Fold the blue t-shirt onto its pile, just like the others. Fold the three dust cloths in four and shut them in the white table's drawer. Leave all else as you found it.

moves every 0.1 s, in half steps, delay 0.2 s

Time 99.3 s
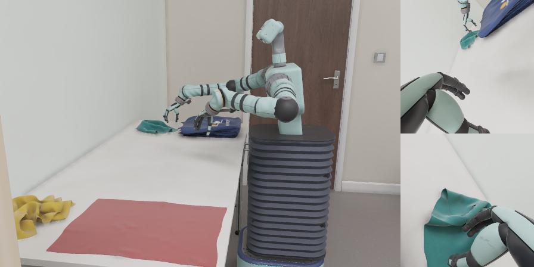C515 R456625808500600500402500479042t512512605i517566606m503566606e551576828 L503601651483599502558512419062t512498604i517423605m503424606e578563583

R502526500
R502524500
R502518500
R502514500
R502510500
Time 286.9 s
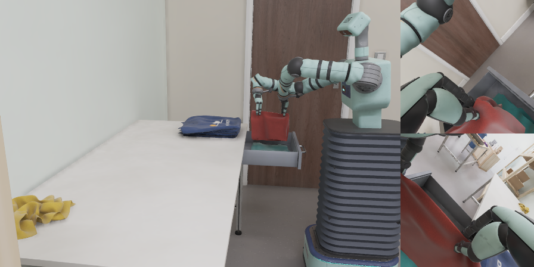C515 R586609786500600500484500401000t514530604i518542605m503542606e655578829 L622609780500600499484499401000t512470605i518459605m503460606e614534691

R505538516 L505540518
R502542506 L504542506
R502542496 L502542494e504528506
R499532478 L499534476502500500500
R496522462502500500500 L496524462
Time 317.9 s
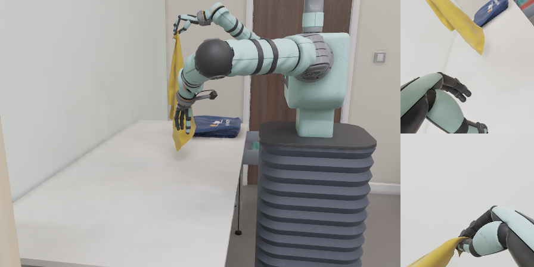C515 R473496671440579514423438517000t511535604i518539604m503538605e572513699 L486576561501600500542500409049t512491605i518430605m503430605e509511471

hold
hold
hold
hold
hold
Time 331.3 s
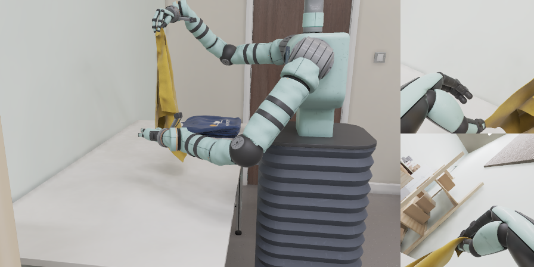C515 R460493609469579446462438431000t511535604i518538604m503538605e533519672 L456585587496517598600500504037t513485604i518437605m503434605e532574491

L503500534
L503500534
L502500532
L502500526
L501500518
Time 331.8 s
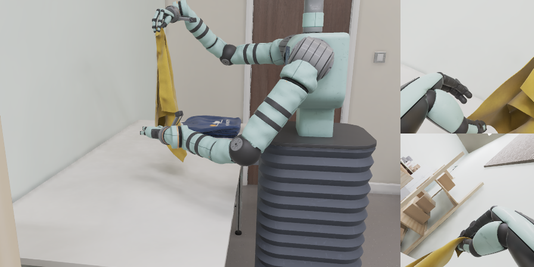C515 R460493609469579446462438431000t511535604i518538604m503538605e533519672 L456585596495517598600500505041t513488604i518434605m503434605e532576501

hold
hold
hold
hold
hold
hold
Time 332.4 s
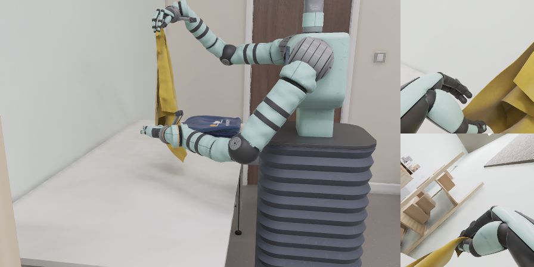C515 R461493609469579446462438431000t511535604i518538604m503538605e533519672 L456586601495517598600500505041t513488604i518434605m503434605e532576506

L502498498
hold
L502496498
hold
Lt500497500i500503500m500503500
Lt500495500i500505500m500505500
Lt500495500
Lt500495500i500505500m500505500
Lt500496500i500505500m500505500
Lt500496500i500505500m500505500
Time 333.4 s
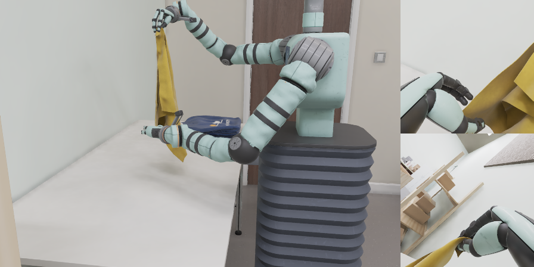C515 R461493609469579446462438431000t511535604i518538604m503538605e533519672 L456586601495517598600500505032t513483605i518439605m503438605e532576506

Lt500496500i500505500m500505500
Lt500496500i500505500m500505500
Lt500495500i500505500m500505500
Lt500495500i500505500m500505500
Lt500495500i500505500m500505500
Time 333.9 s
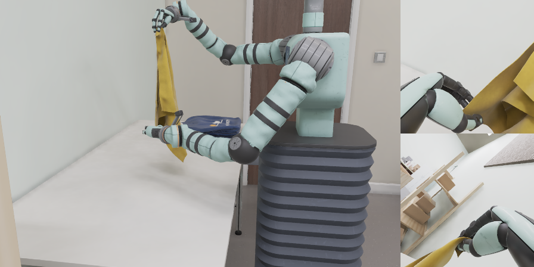C515 R461493609469579446462438431000t511535604i518538604m503538605e533519672 L456586601495517598600500505019t513477605i518446605m503446605e532576506

Lt499495500i500505500m500505500
Ri496476484 Lt499495500i500505500m500505500
Lt500495500i500505500m500505500
Lt500495500i500505500m500505500
Lt500495500i500506499m500505500
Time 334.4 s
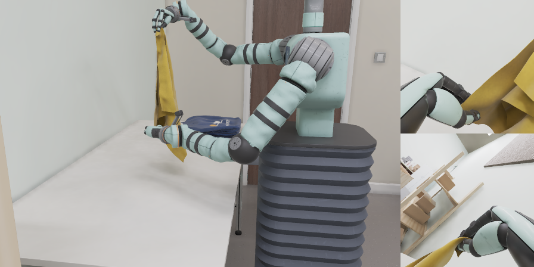C515 R461493609469579446462438431000t511535604i518538604m503538605e533519672 L456586601495517598600500505004t512470605i518454606m503454605e532576506

Lt500494500i500506498m500505500
Lt500492499i500506498m500505499
Lt501487496i499508497m500505497
Lt503471486i497518491m501510494
Lt506459475i495527484m502515491
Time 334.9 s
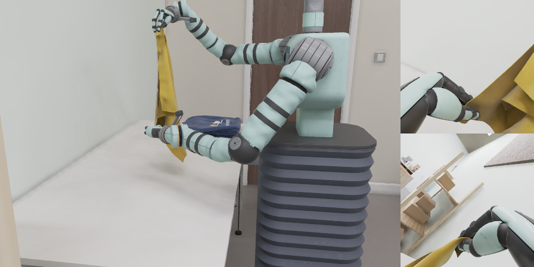C515 R461493609469579446462438431000t511535604i518538604m503538605e533519672 L456586601495517598600500505000t513469606i519457606m503458606e532576506

Lt507456471i495529482m502515491
Lm502515491
hold
hold
hold
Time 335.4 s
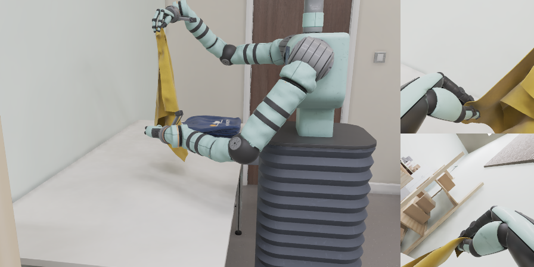C515 R460493609469579446462438431000t511535604i518538604m503538605e533519672 L456586601495517598600500505000t513469606i518458606m503460605e532576506

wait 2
R504498500 L502496496498500502500
R504498504500498500500 L501494490496500502500
R505500510 L501492484492502505500
R505502514502498500500 L500492478488504507500
R507504520504496500500 L498490470484504507500e479478461
R508506525504496502500 L497486462483504509500e475474454
R508508529504494502500 L497484456479506512500e474468450
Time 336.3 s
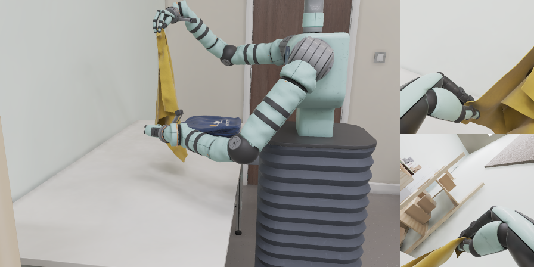C515 R461494612470579446463439430000t511535604i518538604m503538605e533519673 L456586598496523597600503504000t513469606i518458606m503460605e531575502

R508512533504494502500 L494482452475506512500t506455471e472462446
R509514535506494502500 L494476450473506512500
R509518537506494502500 L496474450473506512500
R509520535504494502500 L496472452473508514500
R508522531504494502500 L497470456473508514500
